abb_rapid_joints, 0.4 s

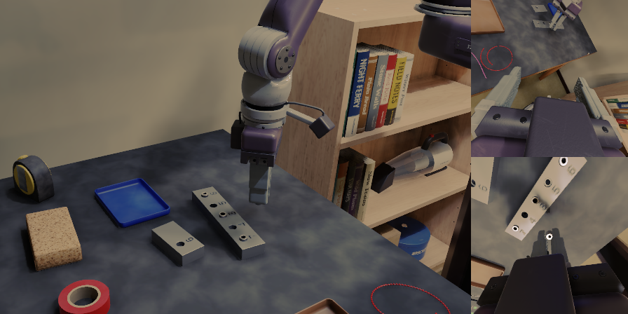R joints 3 62 12 70 0 37 53, 547 -209 885, -2 1 -100, -82 -57 1, 11. L joints 10 18 44 125 -66 -59 17, 363 63 1027, 42 -72 -55, -68 -65 33, 94. Torso joints 803. Camera 1071 252 1302, -63 -63 -46, -72 69 5
T_ROB_R: MoveAbsJ [2.5,62.4,12.1,69.6,0.5,37.0,52.5], vmax, fine, tool0;
T_ROB_R: g_MoveTo 11.0;
T_ROB_L: MoveAbsJ [9.8,17.6,43.8,124.6,-66.1,-58.9,17.0], vmax, fine, tool0;
T_ROB_L: g_MoveTo 94.0;
Set_torso [803.4];

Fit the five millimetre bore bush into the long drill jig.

T_ROB_R: MoveAbsJ [9.4,72.3,7.0,56.9,-0.1,44.6,51.5], vmax, fine, tool0;
T_ROB_R: g_MoveTo 0.0;
T_ROB_L: MoveAbsJ [9.8,17.6,43.9,124.6,-66.1,-59.0,16.9], vmax, fine, tool0;
